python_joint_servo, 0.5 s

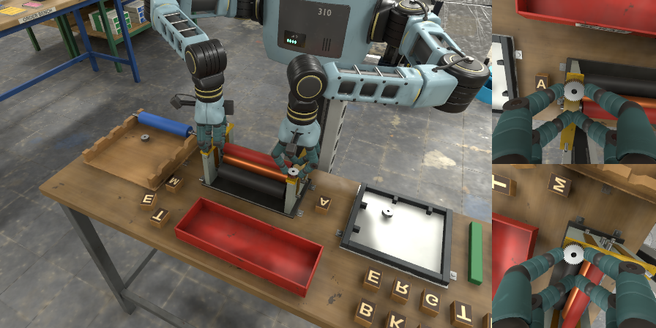R joints 102 28 -102 89 -80 84 39, 503 -95 961, 0 0 -100, -94 -35 0, 19, tips 19 -18 131, 19 18 131, -19 7 127, -19 -5 127. L joints 85 34 -81 95 -94 97 -22, 487 115 961, 0 0 -100, 13 -99 0, 19, tips 19 18 130, 19 -17 131, -19 -7 127, -19 4 127. Torso joints 677. Base. Camera 1025 273 1469, -65 -35 -67, -46 89 -1
right.servo_j([1.775, 0.493, -1.781, 1.558, -1.395, 1.459, 0.679])
right.gripper.move(0.019)
right.move_thumb(0.019, -0.018, 0.131)
right.move_index(0.019, 0.018, 0.131)
right.move_middle(-0.019, 0.007, 0.127)
right.move_ring(-0.019, -0.005, 0.127)
left.servo_j([1.483, 0.588, -1.410, 1.661, -1.635, 1.690, -0.379])
left.gripper.move(0.019)
left.move_thumb(0.019, 0.018, 0.130)
left.move_index(0.019, -0.017, 0.131)
left.move_middle(-0.019, -0.007, 0.127)
left.move_ring(-0.019, 0.004, 0.127)
torso.move(0.677)
base.move(0.000, 0.000, 0.000)

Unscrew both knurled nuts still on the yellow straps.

right.servo_j([1.743, 0.577, -1.737, 1.641, -1.433, 1.490, -0.595])
right.gripper.move(0.005)
right.move_thumb(0.019, -0.002, 0.124)
right.move_index(0.019, -0.006, 0.120)
right.move_middle(-0.019, -0.005, 0.121)
right.move_ring(-0.019, 0.007, 0.120)
left.servo_j([1.469, 0.510, -1.391, 1.564, -1.666, 1.697, 0.868])
left.gripper.move(0.004)
left.move_thumb(0.019, 0.001, 0.124)
left.move_index(0.019, 0.006, 0.120)
left.move_middle(-0.019, 0.004, 0.121)
left.move_ring(-0.019, -0.007, 0.120)
torso.move(0.679)
